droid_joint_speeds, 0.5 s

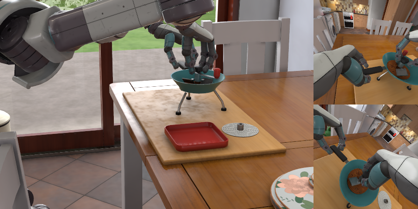R joints -8 119 47 129 68 -65 76, 666 -264 937, 0 -2 -100, 100 -9 0, 22, tips 22 37 153, 34 80 155, 9 80 154. L joints 102 34 -61 106 73 -58 53, 742 -100 902, -25 -56 -79, -91 41 0, 30, tips 21 -33 153, 30 -83 155, 6 -83 154. Torso joints 278. Camera -465 -1500 1406, 58 74 -34, 79 -61 1

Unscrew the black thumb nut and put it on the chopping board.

[-0.01, -0.18, -0.02, -0.23, 0.82, 0.56, -1.90, 0.94, 0.000, 0.000, 0.000, 0.000, 0.000, 0.000, 0.000, 0.000, 0.000, 0.00, 0.00, 0.00, 0.00, 0.00, 0.00, 0.00, 0.75, 0.000, 0.000, 0.000, 0.000, 0.000, 0.000, 0.000, 0.000, 0.000, 0.000]
